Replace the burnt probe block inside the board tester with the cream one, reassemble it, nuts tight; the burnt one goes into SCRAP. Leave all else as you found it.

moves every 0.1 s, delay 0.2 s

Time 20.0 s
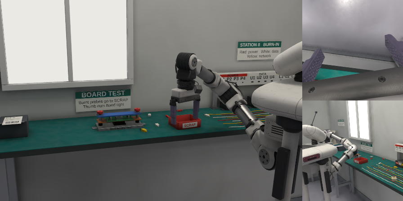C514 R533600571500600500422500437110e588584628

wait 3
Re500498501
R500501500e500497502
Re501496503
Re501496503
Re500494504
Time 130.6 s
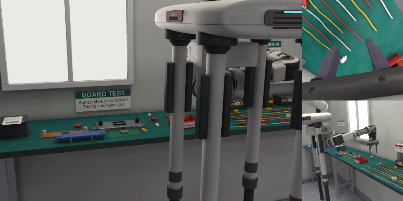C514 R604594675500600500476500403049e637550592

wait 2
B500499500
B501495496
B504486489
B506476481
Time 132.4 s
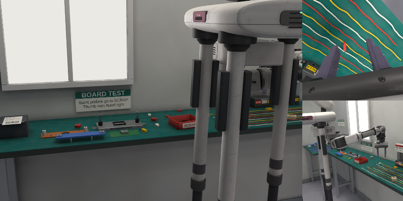C514 R647594680500600500464500407049e669550594

hold
R506502501500500500511
R515504503
R527507505500501500500
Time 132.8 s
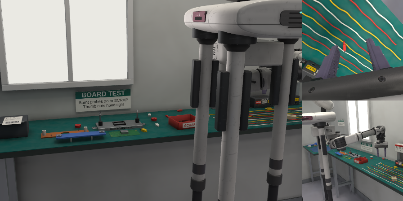C514 R647595680500600500464500407049e669550594

R537509507e501506500
R545512509500501500500e500504503
R549512509500501500500
R550512510500502499500
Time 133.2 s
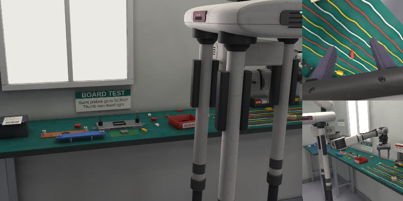C514 R658597682499600500463500407060e669552594

R550513510
R548515510500501499500e499505512
R544518508500501500500
R532522506
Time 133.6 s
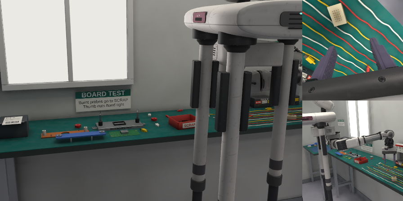C514 R678603686500600500461500408060e669555597

R519526504
R508522502500501499500
R502515501
hold
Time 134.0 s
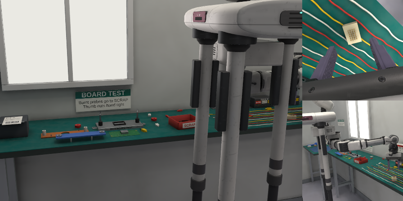C514 R690612688499600500461499408060e669559601

hold
R500500500
hold
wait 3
R499500500
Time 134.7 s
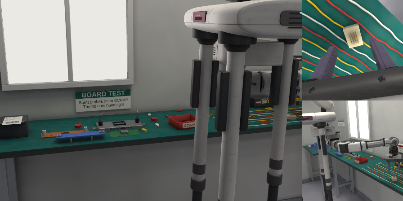C514 R690614689500600500460500408060e669561601

hold
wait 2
R499506500500499500500
R498513500500497500500
R497521501500496500500e500507498
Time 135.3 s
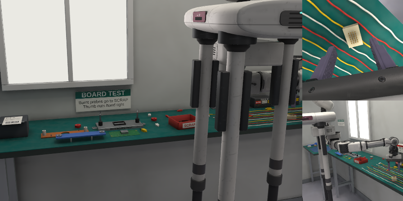C514 R690614689500600500460500408060e669561601

R497525501500496500500
R498524500500497500500
R499521500
R500516500
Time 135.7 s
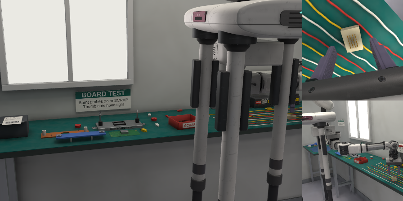C514 R689621689500600500464500407060e669564601

R500514500
hold
R501503500
hold
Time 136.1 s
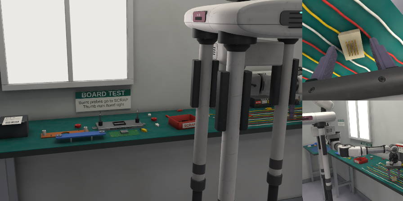C514 R689629689500600500465500406060e669568601

R500500500500500500460
R500500500500500500460
R500500500500500500460
hold
R500500500500500500460
R500500500500500500460
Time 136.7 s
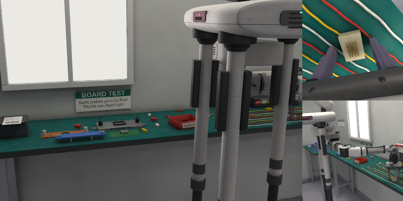C514 R689630689500600500465500406060e669569601

R500500500500500500490
R500500500500500500490
R500500500500500500490
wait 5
R500494500
R499485500
R497472500e501484498
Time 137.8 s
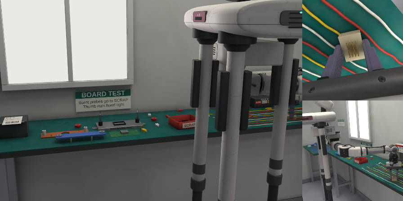C514 R689630689500600500465500406035e669569601

R494462499e501480498
R485455499500501500500e500476496
R476453498e500477496
R464461497e499479494
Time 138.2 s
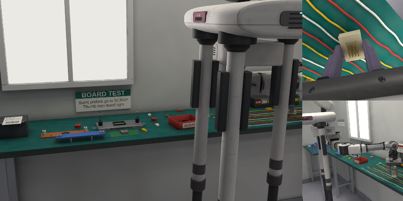C514 R688620689500600500465500406035e669564600

R455467497500501501500
R448480496
R445487496500501500500e500493497
R443494496500501500500e500495499
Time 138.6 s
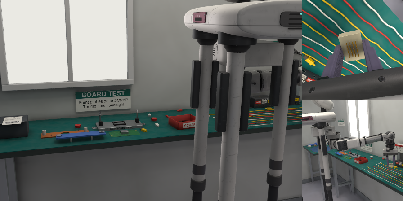C514 R675604688500600500464500407035e669555598

R443495496e499494504
R443496496500501501500e499497506
R443496496e498495510
R442496496500501501500e497495514
